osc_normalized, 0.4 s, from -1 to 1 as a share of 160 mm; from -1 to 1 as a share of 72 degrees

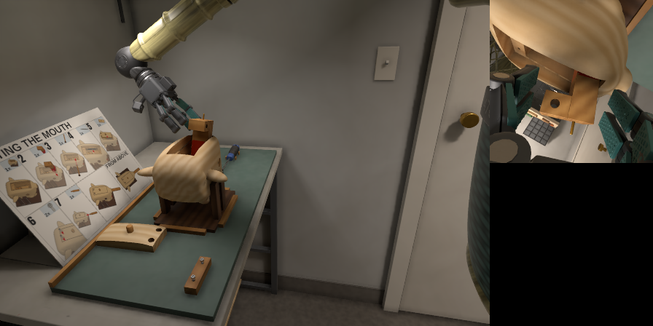R 785 -364 1069, -73 6 -68, 15 -96 -25, 83. Base. Camera 293 341 1329, 37 -83 -42, -92 -39 -4

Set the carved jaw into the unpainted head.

[0.026, -0.080, 0.345, 0.009, -0.267, -0.182, -0.49, 0.000, 0.000, 0.000]
